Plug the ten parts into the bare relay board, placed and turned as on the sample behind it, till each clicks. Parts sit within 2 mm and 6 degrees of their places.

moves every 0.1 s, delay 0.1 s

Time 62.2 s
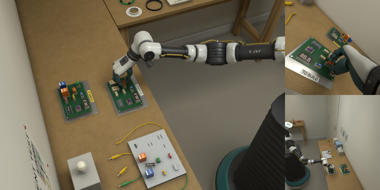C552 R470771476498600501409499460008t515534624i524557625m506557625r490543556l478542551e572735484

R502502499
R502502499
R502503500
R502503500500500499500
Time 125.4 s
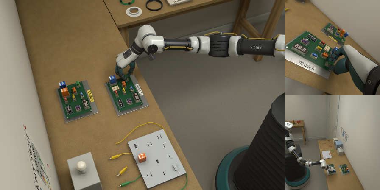C552 R473771486497600497407496464008t514535624i523557626m507558625r489543556l478541551e576732494

R502502500500500499500
hold
hold
R503505500500502499500t503519493i498489495m499491496
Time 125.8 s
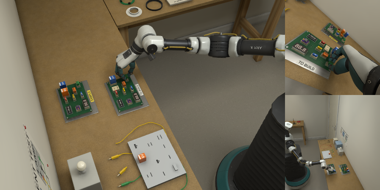C552 R473771486498600497407497464008t514535624i523557626m507558625r489543556l478541551e576732493

R503509500t504529487i497484493m499486493
R503511500500502499500t504531486i497484493m499485493
R503513499m498485492
R503515499500500498500m498484492
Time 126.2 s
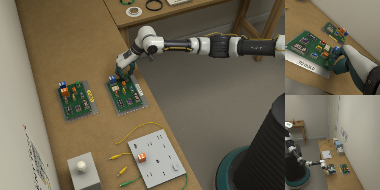C552 R473772486498600497406497466006t515536624i523555625m507558625r489543556l478541551e576733493

R503517499t504531485m499485492
R503517499500500497500
R503519499
R503515499500500498500
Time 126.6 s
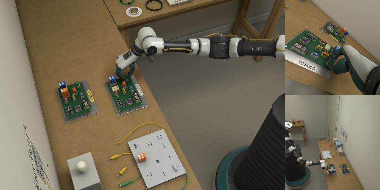C552 R473773486498600497406497466006t515536624i523556625m508558624r489543556l478541551e575733491

R503509499500500499500
R502504499
R502500499500500500500
R503499499
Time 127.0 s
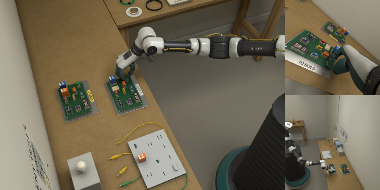C552 R473773486498600496406497467007t515536624i523557625m508558624r489543556l478541551e576733492

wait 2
R502499499t503524490i498487495m498489495
Rt501508498i499495499m499496499
R502498499t500499500i500501500m500501500
Rt500497500i500503500m501503500
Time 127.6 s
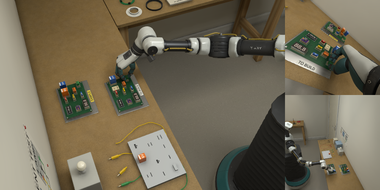C552 R473773486498600497406497467008t516535624i524558626m507558625r489543556l478541551e576733493

R502497499t500496499i500505499m501505499
R502494499t500485500i501516499m500516500r500499502l500500503
R503486499i500514500m499513501r500498506l500499503
R503477497501500501500t500491501i500508500r500499504l501498506
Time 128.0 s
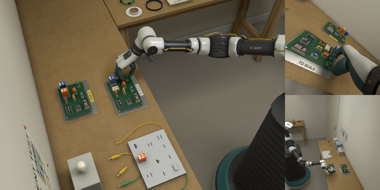C552 R473773486498600497406497467023t515528624i524566625m508566624r489542557l478541552e576733493

R505472484503500501500m499501500
R508471468504500502500m499500500r500500502l500500503
R511477453506499502500l500500502
R512485445507499502500r500500502
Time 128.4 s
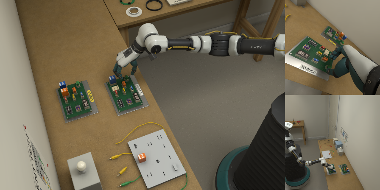C552 R474763480497600500406497466040t515519625i524574625m507574625r490541561l478539557e577732495

R512491440508499503500r500500502l501500501
R512494440509500503500r500500502l501500501
R512497440510500503500r500500502
R513498440510499503500
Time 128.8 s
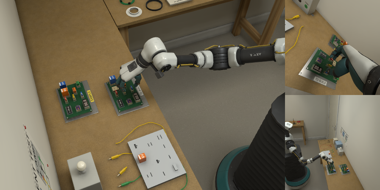C552 R479759457493599511406497465040t515519625i524574625m506574625r490541564l478539559e575743480

R513499440511499504500r500499501
R513499441511499504500
R513499441511499503500
R513499442511499503500
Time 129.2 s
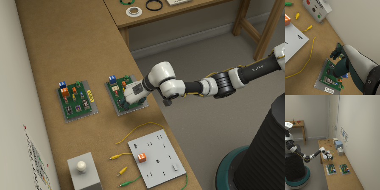C552 R483759433488596525407498464040t515519625i524574625m506574625r490540566l479539560e576752452

R512499441510499504500
R512500441510499504500
R512501441509500503500
R512503442508500503500
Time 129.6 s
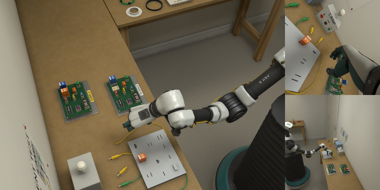C552 R487759409483591539407499462040t515519625i524574625m506574625r490540566l479539559e582752425

R511506448507499503500
R510510455506499502500
R507512471
R504513484501500501500
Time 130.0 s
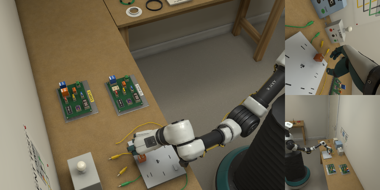C552 R491762388480585548408500462040t515519625i524574625m506574625r490540566l479539559e588748408

R502509495
hold
hold
hold
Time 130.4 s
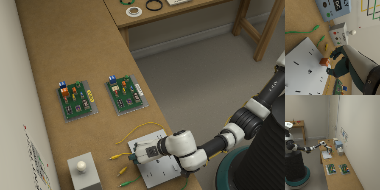C552 R492766383479585549408500462040t515519625i524574625m506574625r490540566l479539559e590748406

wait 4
R500502500501499500500
R499506500
R499509500500499500500
R500509500
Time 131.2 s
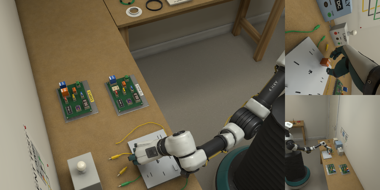C552 R491768384479584549408500461040t515519625i524574625m506574625r490540566l479539559e590748406

R501508499
R501506499
R501503500
R501501500
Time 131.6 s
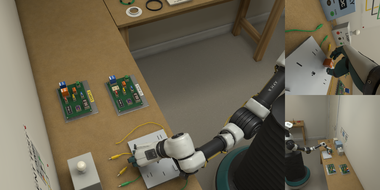C552 R491772383479585549408500460040t515519625i524574625m506574625r490540566l479539559e590749407

hold
hold
R502498500
hold
Rt500506500i500496500m500495500
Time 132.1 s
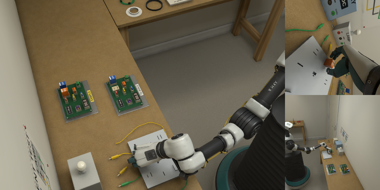C552 R491772383479585549408500460040t515519625i524574625m506574625r490540566l479539559e590749407

hold
R502498499t500505500i500496500m500495500
Rt500505500i500496500m500495500
Rt500505500i500496500m500495500
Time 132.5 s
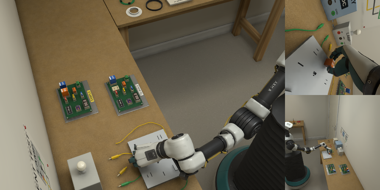C552 R491772383479585549408500460030t515525625i524570625m506569625r490540566l479539559e590749407

Rt500500499i500496500m500495500
Rt500499499i500495500m500501500
Rt501515496i499495499m500494498r500500499l500500499
Rt503530491i498490497m499489495r500500497l500500497
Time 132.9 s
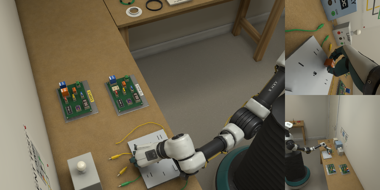C552 R491772383479585549408500460026t515524624i524565625m506565626r490540566l479539559e590749407

Rt504539484i498485494m499483492l501500497
Rt504536485i498483494r500500497
R501496499m499482492r500500497l501501498
R501493500l501500498
